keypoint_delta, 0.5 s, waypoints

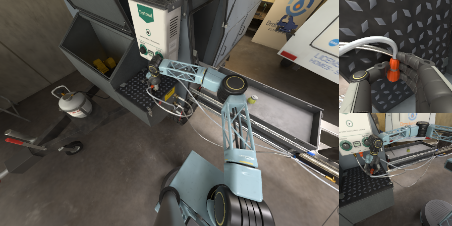R -142 719 705, -20 94 28, -47 -34 81, 18, tips 0 -25 175, 30 8 176, 0 17 178, -30 21 177. Base. Camera 1852, 0 86 51, 100 0 0

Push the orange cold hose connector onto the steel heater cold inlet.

R505462496508492527519502500t500525490i500489495m500484494r500487495
